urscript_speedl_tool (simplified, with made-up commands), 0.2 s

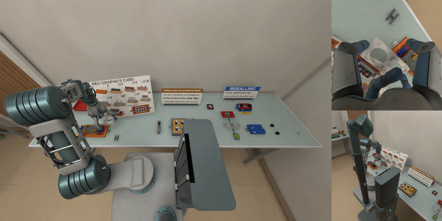R -423 641 431, 1 100 0, -100 1 1, 122, tips 0 -71 158, 77 0 157, 0 69 158, 24 0 98. Base. Head -90 52. Camera 747, 0 79 62, 100 0 0

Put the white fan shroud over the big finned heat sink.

speedl(in_tool([0.093, 0.231, 0.041, -0.02, 0.00, -0.03]), a=5)
rq_move(85)
set_thumb([0.000, 0.000, 0.000])
set_index([0.000, 0.000, 0.000])
set_middle([0.000, 0.000, 0.000])
set_ring([0.000, 0.000, 0.000])
set_base([0.000, 0.000, 0.00])
set_head([0.00, 0.00])
